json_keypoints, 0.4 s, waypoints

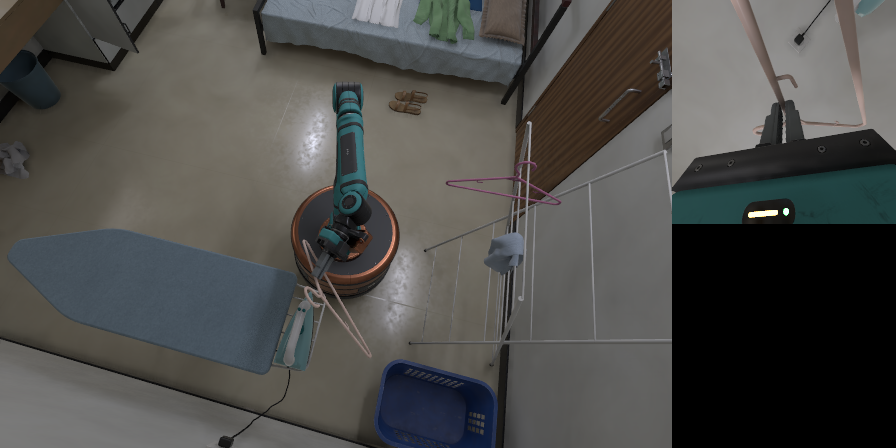R 483 0 1220, 95 -26 -15, 2 58 -82, 6. Camera 750 101 2223, -39 -8 -92, -25 97 2
{"arm": {"points": [368.8, 31.1, 1238.2, 482.9, -7.6, 1230.5, 483.5, 7.6, 1208.8]}}

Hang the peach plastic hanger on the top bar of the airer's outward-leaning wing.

{"arm": {"points": [311.0, 154.8, 1229.2, 429.9, 167.5, 1243.7, 429.3, 176.9, 1225.7]}}
